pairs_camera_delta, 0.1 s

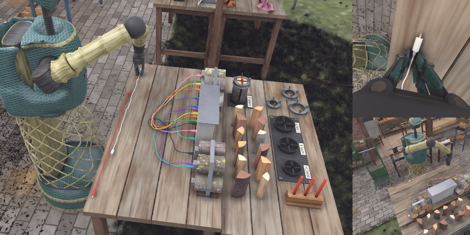R -257 -317 2374, -5 74 67, 99 12 -6, 20. Base. Camera 1405, 5 -73 -68

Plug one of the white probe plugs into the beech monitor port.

position x=+1 y=+2 z=+1 | base forward=+0 left=+0 turn_left=+0.0
